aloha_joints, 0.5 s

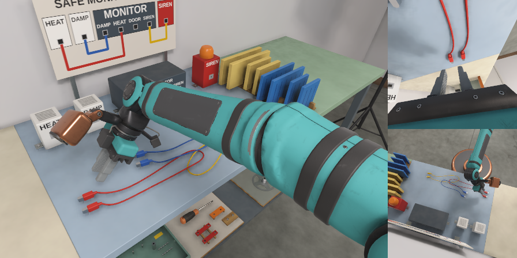R joints 18 -7 115 40 72 -97, 599 -36 78, 25 56 -79, -91 41 0, 27. Camera 166 212 579, 43 -66 -62, -82 -57 4
[0.322, -0.125, 2.014, 0.698, 1.258, -1.690, 0.25]

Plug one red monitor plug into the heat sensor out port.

[0.318, -0.123, 2.018, 0.701, 1.254, -1.691, 0.25]
